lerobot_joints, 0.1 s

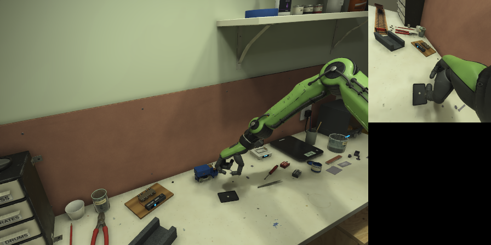R joints -41 130 99 11 134, 539 -344 103, -4 23 -97, 99 14 -1, 8, tips 17 30 106, 18 63 108, 6 43 74, -10 40 66. Torso joints 594. Camera 346 354 652, 43 -81 -40, -89 -45 -6
{"j1.pos": -40.8, "j2.pos": 130.4, "j3.pos": 98.9, "j4.pos": 11.4, "j5.pos": 133.6, "grip.pos": 8, "thumb_x.pos": 17.2, "thumb_y.pos": 30.3, "thumb_z.pos": 106.2, "index_x.pos": 18.0, "index_y.pos": 63.4, "index_z.pos": 107.7, "middle_x.pos": 6.3, "middle_y.pos": 43.5, "middle_z.pos": 74.3, "ring_x.pos": -9.9, "ring_y.pos": 40.2, "ring_z.pos": 66.2, "t1.pos": 594.3}

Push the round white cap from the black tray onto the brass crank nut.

{"j1.pos": -40.4, "j2.pos": 130.3, "j3.pos": 98.8, "j4.pos": 12.0, "j5.pos": 133.6, "grip.pos": 8, "thumb_x.pos": 17.2, "thumb_y.pos": 30.2, "thumb_z.pos": 106.3, "index_x.pos": 17.7, "index_y.pos": 63.4, "index_z.pos": 107.5, "middle_x.pos": 6.0, "middle_y.pos": 43.6, "middle_z.pos": 73.9, "ring_x.pos": -9.9, "ring_y.pos": 40.2, "ring_z.pos": 66.3, "t1.pos": 566.4}
